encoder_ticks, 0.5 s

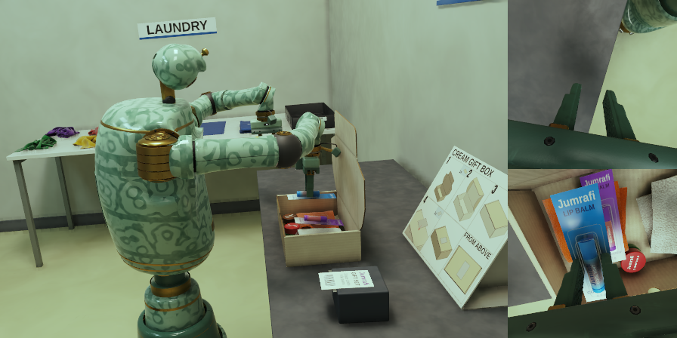R joints 93 -6 -89 69 126 -112 112, 460 86 123, -7 -2 -100, -1 -100 2, 23. L joints 105 82 -87 129 139 -120 -1, 348 353 198, 0 -1 -100, -100 0 0, 30. Torso joints 334. Base. Camera 293 -1406 638, 0 96 -27, 100 -2 -8
3107,1982,1037,2835,3481,770,3324,23,3244,2981,1053,3521,3627,684,2034,30,334,0,0,2048

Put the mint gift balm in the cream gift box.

3082,1917,1041,2721,3464,777,3272,21,3244,2982,1053,3520,3626,685,2032,30,334,0,0,2048
